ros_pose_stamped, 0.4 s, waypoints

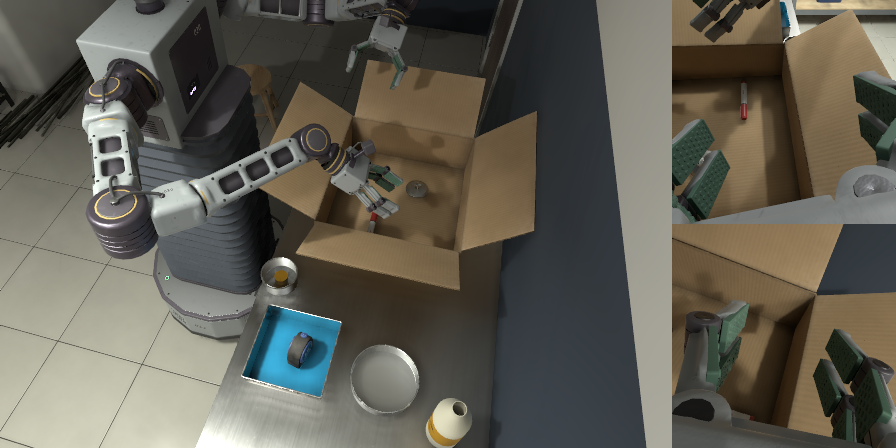R 679 -229 1135, 81 6 -59, 8 -100 0, 70. L 564 70 1223, -14 -79 -59, -95 -5 30, 112. Camera 734 -958 1997, -15 58 -80, 97 25 1
right_pose: {position: {x: 0.6795, y: -0.2294, z: 1.1350}, orientation: {x: -0.890, y: -0.037, z: -0.455, w: 0.017}}
right_gripper: {position: 0.0704}
left_pose: {position: {x: 0.5642, y: 0.0702, z: 1.2231}, orientation: {x: 0.692, y: -0.564, z: 0.221, w: 0.393}}
left_gripper: {position: 0.1120}

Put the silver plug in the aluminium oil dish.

right_pose: {position: {x: 0.6972, y: -0.0954, z: 1.0652}, orientation: {x: -0.896, y: -0.089, z: -0.432, w: 0.041}}
left_pose: {position: {x: 0.5641, y: 0.0708, z: 1.2231}, orientation: {x: 0.691, y: -0.564, z: 0.221, w: 0.394}}
